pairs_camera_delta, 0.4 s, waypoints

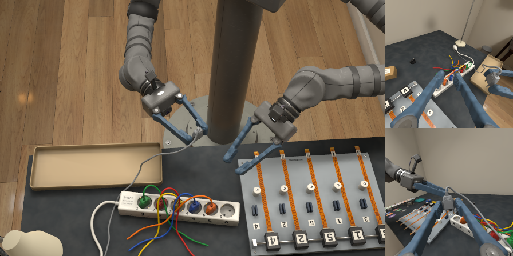R 7 14 1227, 63 65 -43, -77 52 -35, 34. L 103 86 1180, -67 73 15, -64 -66 39, 26. Camera 1248, 3 -53 -85

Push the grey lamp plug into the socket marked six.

R: position x=+11 y=+89 z=-23 rotation rx=+0.5 ry=+0.7 rz=+1.1 grip=-10 | L: position x=-1 y=+0 z=+0 rotation rx=+0.1 ry=-0.2 rz=-0.2
